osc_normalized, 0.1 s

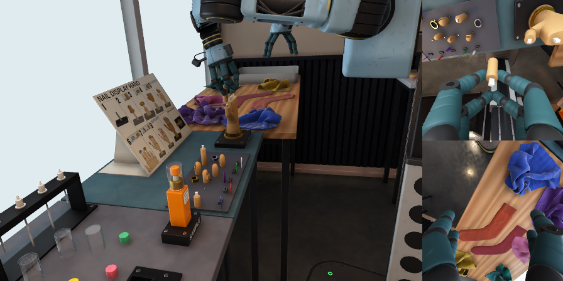R 462 -402 1118, 0 0 -100, 67 74 0, 112, tips 19 -66 131, 19 66 131, -19 66 131, -19 -66 131. L 434 131 1073, -35 0 -94, 9 -100 -3, 10, tips 18 12 130, 19 -14 131, -19 -4 127, -19 5 127. Base. Camera -27 976 1275, 51 -78 -36, -85 -52 -7

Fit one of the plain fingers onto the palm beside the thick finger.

[0.000, 0.000, 0.000, 0.000, 0.000, 0.000, -1.00, 0.000, 0.000, 0.000, 0.000, 0.000, 0.000, 0.000, 0.000, 0.000, 0.000, 0.000, 0.000, 0.049, -0.125, 0.009, 0.005, 0.002, 0.188, 1.00, 0.000, 0.000, 0.000, 0.000, 0.000, -0.006, 0.000, 0.000, -0.006, 0.000, 0.000, -0.006, 0.000, 0.000, 0.000]
